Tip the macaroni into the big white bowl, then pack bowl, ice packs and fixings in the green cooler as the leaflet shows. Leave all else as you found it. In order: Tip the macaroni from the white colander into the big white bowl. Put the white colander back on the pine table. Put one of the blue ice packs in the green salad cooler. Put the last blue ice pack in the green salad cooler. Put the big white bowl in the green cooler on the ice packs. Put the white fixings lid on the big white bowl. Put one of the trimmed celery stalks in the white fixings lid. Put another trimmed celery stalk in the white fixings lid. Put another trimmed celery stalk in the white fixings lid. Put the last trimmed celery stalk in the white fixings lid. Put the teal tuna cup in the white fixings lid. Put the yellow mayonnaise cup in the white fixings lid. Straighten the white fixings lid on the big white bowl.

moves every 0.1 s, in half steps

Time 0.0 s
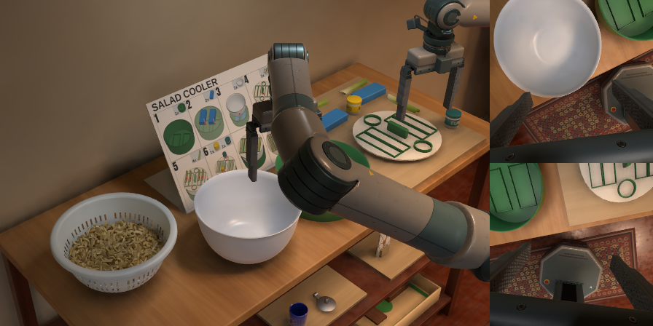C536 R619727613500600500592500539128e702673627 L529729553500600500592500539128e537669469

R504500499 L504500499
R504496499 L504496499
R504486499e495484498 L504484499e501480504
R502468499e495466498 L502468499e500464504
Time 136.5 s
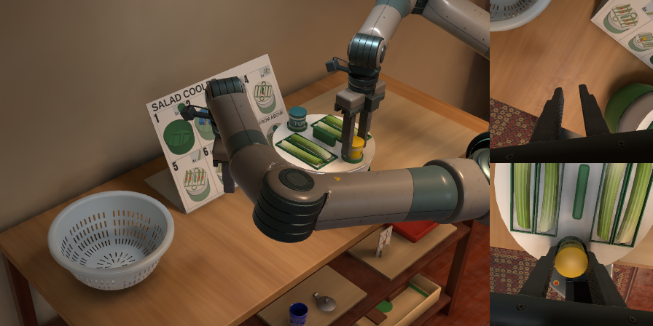C536 R575745598500600500573500568046e622670668 L501743559503598520512479597025e530678461

hold
hold
hold
R501490497
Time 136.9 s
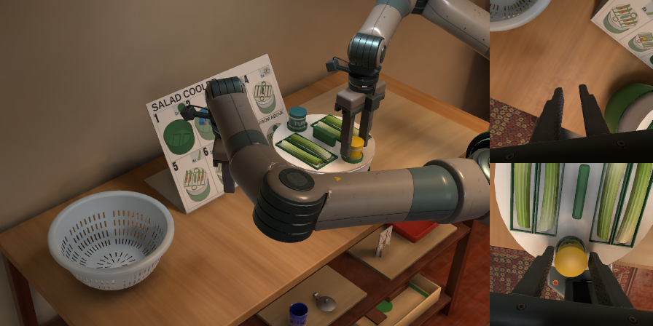C536 R576745598500600500573500569056e622670668 L501743559503598520512479597025e530678461

R501472497
R495454504500502500497
R486440514
R472446532500500500497
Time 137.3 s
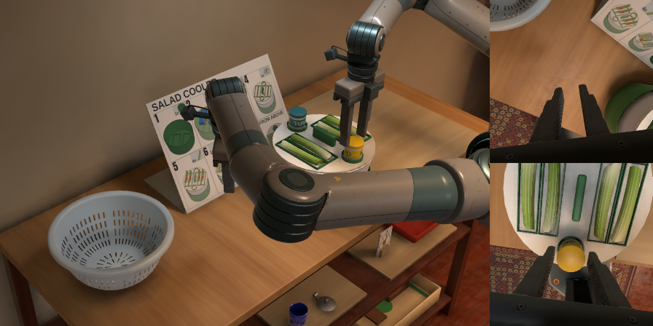C536 R574737600500600500573500568050e623666668 L501743559503598520512479597025e530678461

R453468552e508510514
R444490562500500500497e501524515
R443502564e495530510
R452504554500500500497
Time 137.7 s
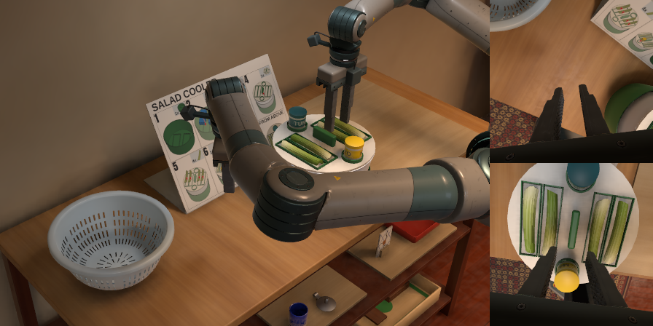C536 R564735610501600500573500568044e625666670 L501743559503598520512479597025e530678461

R462502542
R476502526501500502497
R488502513
R497502503501500502497
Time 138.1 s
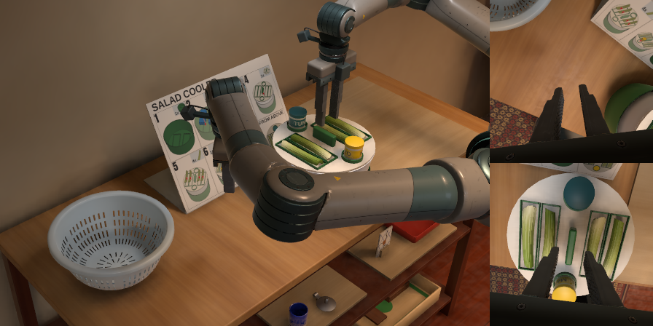C536 R560735615500600500573500568038e625668671 L501743559503598520512479597025e530678461

hold
hold
R501520497
R500540496
R500554496
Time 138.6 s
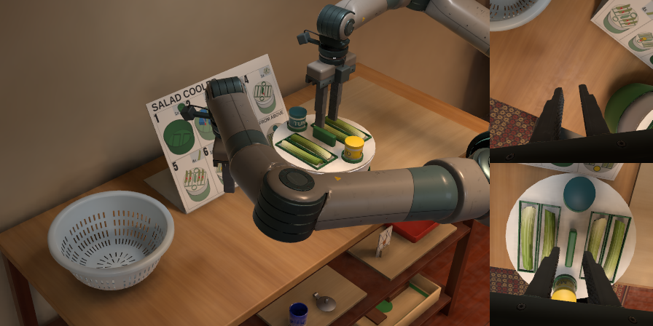C536 R559738615500600500573500568038e624670671 L501743559503598520512479597025e530678461

R500556496
R501550497
R504542499503500501500
R503524497
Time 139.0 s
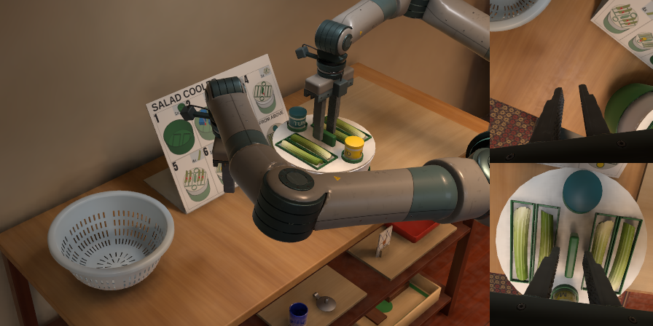C536 R559746615500600500573500568038e623675672 L501743559503598520512479597025e530678461

R503512497
hold
hold
R502500499498500501462
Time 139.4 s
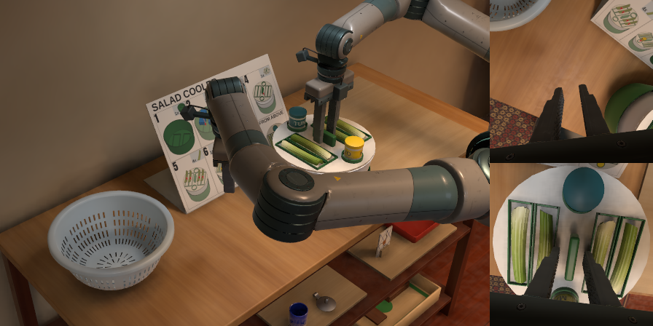C536 R559748615500600501573500568038e623675672 L501743559503598520512479597025e530678461

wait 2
R503500497500500500500
hold
R504498494
R506498493
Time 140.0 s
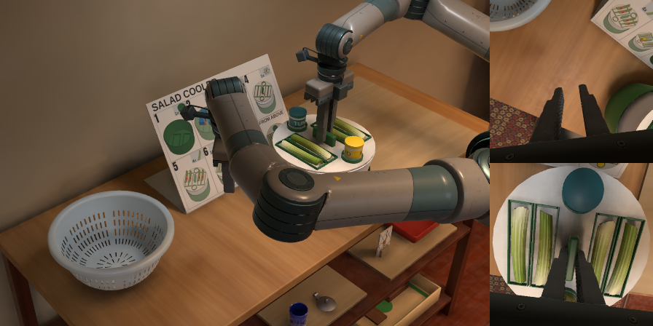C536 R559748615500600500573500568014e623675672 L501743559503598520512479597025e530678461

R505498492
R505500492
R505500492
hold
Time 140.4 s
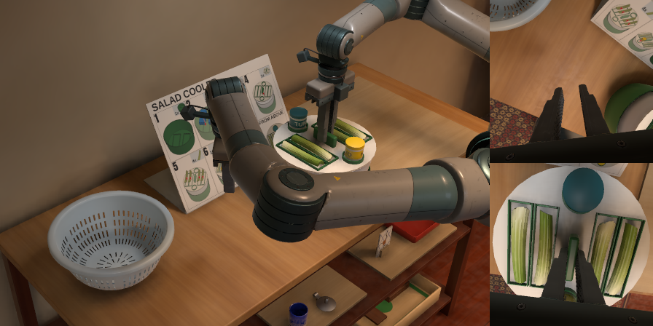C536 R560748614500600500573500568014e623675672 L501743559503598520512479597025e530678461

hold
hold
R504500499500500500518
hold
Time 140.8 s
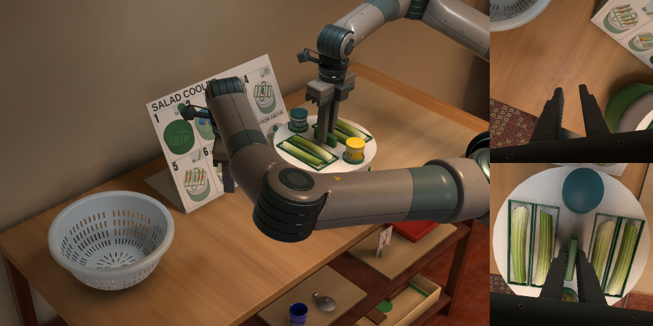C536 R560748614500600500573500568031e623675672 L501743559503598520512479597025e530678461

hold
hold
R501498497
R501482497
R503460497500500500528
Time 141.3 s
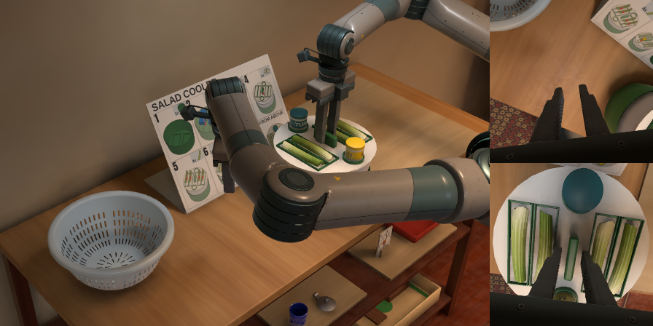C536 R560747614500600500573500568032e623675672 L501743559503598520512479597025e530678461

R507434502e504474494
R517418511
R543426535
R571446563
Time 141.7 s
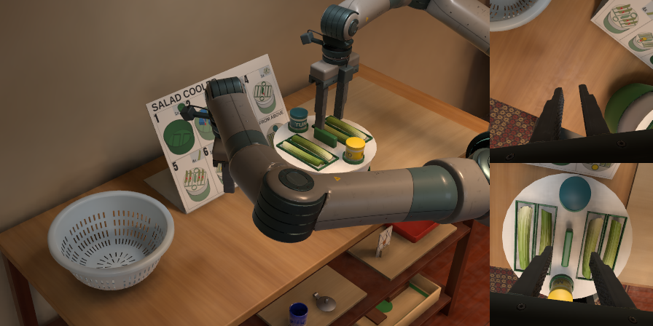C536 R562735616500600501573500568060e627667673 L501743558503598520512479597025e530678461

R592466585
R602476596
R607482596e606516578
R606484595e610516570
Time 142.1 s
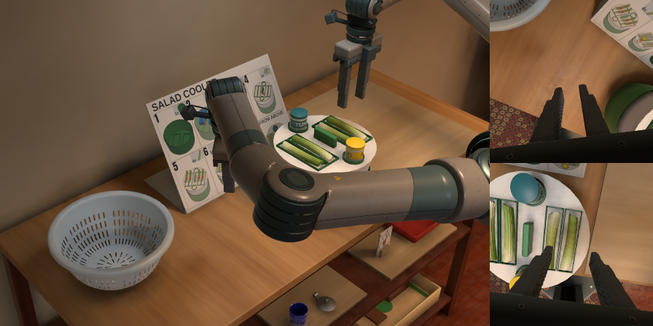C536 R578730632499600500573501568060e645666686 L501743559503598520512479597025e530678461

R603484592e609518562
R596484585e601522552
R586486575e586522540
R573490562
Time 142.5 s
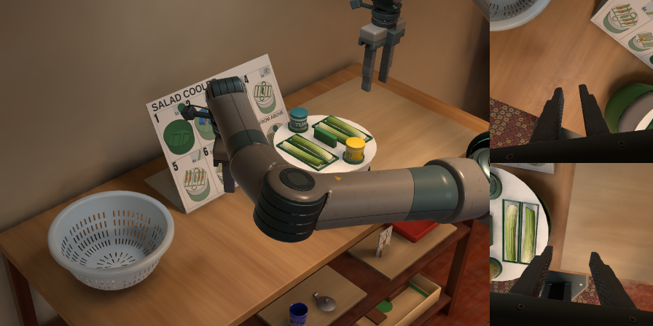C536 R595727648499600500573501568060e666667696 L501742559503598520512479597025e530678461

R557492549
R541494536
R527496520
R514498508
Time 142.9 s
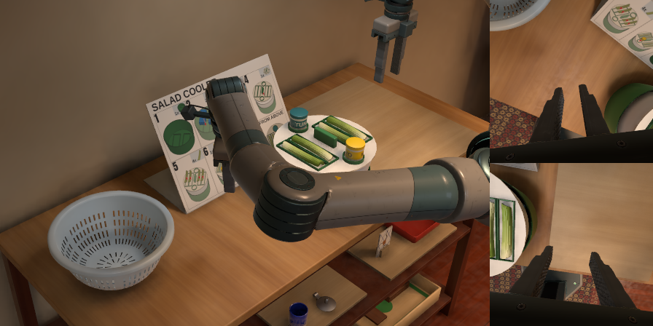C536 R603726655499600500573500568060e676669700 L501743559503598520512479597025e530678461

hold
hold
R500500496
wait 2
R500500496
R500500494
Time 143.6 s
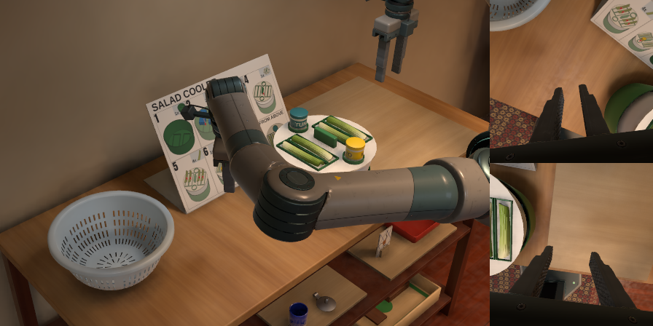C536 R604725656500600500573500568060e677669700 L501743559503598520512479597025e530678461

hold
hold
hold
hold
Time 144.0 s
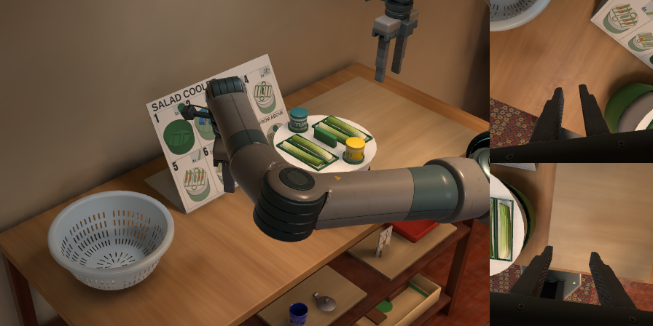C536 R603725656500600500573500568060e677669700 L501743559503598520512479597025e530678461

hold
hold
hold
hold
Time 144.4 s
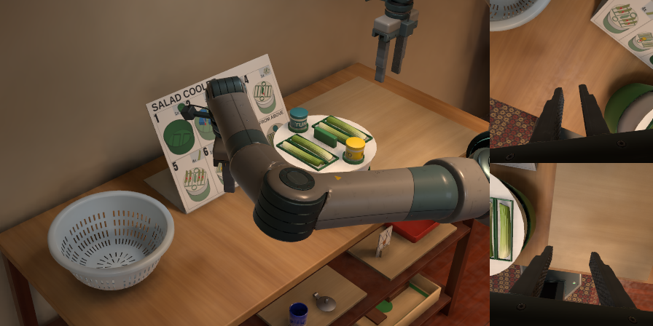C536 R603725656500600500573500568060e677669700 L501743559503598520512479597025e530678461

hold
hold
hold
hold
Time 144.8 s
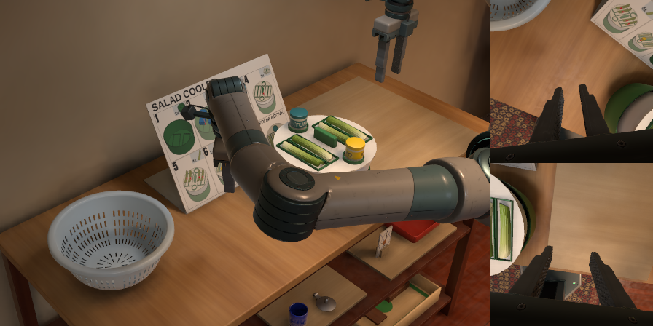C536 R603725656500600500573500568060e677669700 L501743559503598520512479597025e530678461

done
